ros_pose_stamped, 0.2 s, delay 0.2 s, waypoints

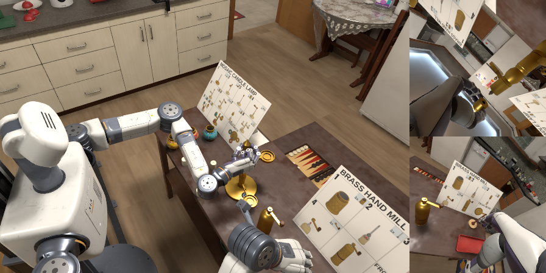R 600 -291 311, 0 0 -100, 100 0 0, 96, tips 15 -12 123, 21 106 124, 4 106 125, -13 107 122, -28 104 102. L 659 135 268, 43 89 15, -90 44 -1, 21, tips 15 -28 124, 23 -64 125, 6 -65 125, -10 -42 56, -22 -42 51. Base. Camera 360 -503 1044, 15 68 -72, 98 -21 0
right_pose: {position: {x: 0.5999, y: -0.2913, z: 0.3108}, orientation: {x: -0.707, y: -0.707, z: 0.000, w: 0.000}}
right_gripper: {position: 0.0960}
right_thumb: {thumb_x: 0.0150, thumb_y: -0.0120, thumb_z: 0.1231}
right_index: {index_x: 0.0211, index_y: 0.1057, index_z: 0.1242}
right_middle: {middle_x: 0.0040, middle_y: 0.1063, middle_z: 0.1253}
right_ring: {ring_x: -0.0125, ring_y: 0.1067, ring_z: 0.1216}
right_little: {little_x: -0.0281, little_y: 0.1044, little_z: 0.1022}
left_pose: {position: {x: 0.6592, y: 0.1353, z: 0.2685}, orientation: {x: -0.350, y: 0.552, z: 0.397, w: 0.644}}
left_gripper: {position: 0.0213}
left_thumb: {thumb_x: 0.0151, thumb_y: -0.0282, thumb_z: 0.1238}
left_index: {index_x: 0.0234, index_y: -0.0639, index_z: 0.1250}
left_middle: {middle_x: 0.0062, middle_y: -0.0650, middle_z: 0.1249}
left_ring: {ring_x: -0.0104, ring_y: -0.0422, ring_z: 0.0559}
left_little: {little_x: -0.0220, little_y: -0.0418, little_z: 0.0507}
base: {forward: 0.0000, left: 0.0000, turn_left: 0.000}

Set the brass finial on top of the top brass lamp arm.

right_pose: {position: {x: 0.5999, y: -0.2906, z: 0.3113}, orientation: {x: -0.707, y: -0.707, z: 0.000, w: 0.000}}
left_pose: {position: {x: 0.6559, y: 0.1265, z: 0.2581}, orientation: {x: -0.332, y: 0.539, z: 0.399, w: 0.664}}
left_gripper: {position: 0.0069}
left_thumb: {thumb_x: 0.0174, thumb_y: -0.0499, thumb_z: 0.1166}
left_index: {index_x: 0.0218, index_y: -0.0521, index_z: 0.1212}
left_middle: {middle_x: 0.0053, middle_y: -0.0545, middle_z: 0.1208}
left_ring: {ring_x: -0.0097, ring_y: -0.0413, ring_z: 0.0569}
left_little: {little_x: -0.0214, little_y: -0.0414, little_z: 0.0510}
base: {forward: 0.0001, left: -0.0004, turn_left: 0.000}
